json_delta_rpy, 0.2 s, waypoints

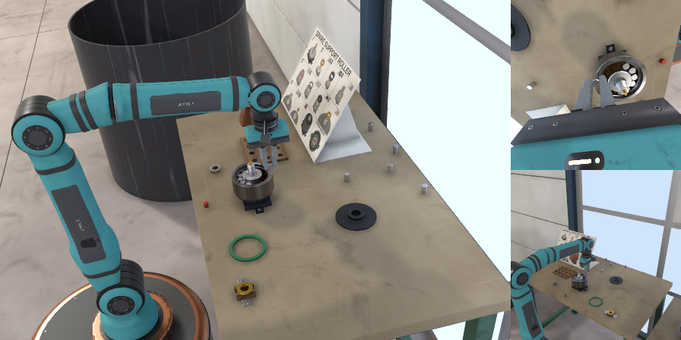R 555 -2 139, 0 0 -100, -100 0 0, 14. Base. Camera 344 -1288 1063, 11 80 -59, 98 -20 -10

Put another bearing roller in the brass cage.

{"arm": {"position": {"x": -30.7, "y": 4.6, "z": -7.2}, "rotation": {"roll": 0.1, "pitch": 0.3, "yaw": 0.5}, "grip": 0.00}, "base": {"forward": 0.0, "left": -0.2, "turn_left": 0.0}}
